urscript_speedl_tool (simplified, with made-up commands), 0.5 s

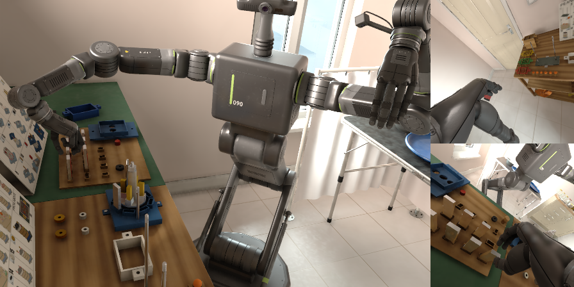R -419 693 1174, 0 100 0, 95 0 31, 23, tips 15 28 125, 24 65 125, 6 66 125, -10 40 66, -22 39 60. L 387 339 839, 0 100 0, 40 0 91, 96, tips 15 12 123, 21 -106 124, 4 -106 125, -13 -107 122, -28 -104 102. Base. Camera 816, 4 47 88, 100 -8 0

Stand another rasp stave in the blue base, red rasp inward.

right: speedl(in_tool([-0.002, 0.003, 0.027, 0.00, 0.00, 0.00]), a=5)
right: rq_move(194)
right: set_thumb([0.000, 0.000, 0.000])
right: set_index([0.000, 0.000, 0.000])
right: set_middle([0.000, 0.000, 0.000])
right: set_ring([0.000, 0.000, 0.000])
right: set_little([0.000, 0.000, 0.000])
left: speedl(in_tool([0.000, 0.000, 0.000, 0.00, 0.00, 0.00]), a=5)
left: rq_move(0)
left: set_thumb([0.000, 0.000, 0.000])
left: set_index([0.000, 0.000, 0.000])
left: set_middle([0.000, 0.000, 0.000])
left: set_ring([0.000, 0.000, 0.000])
left: set_little([0.000, 0.000, 0.000])
set_base([0.000, 0.000, 0.000])
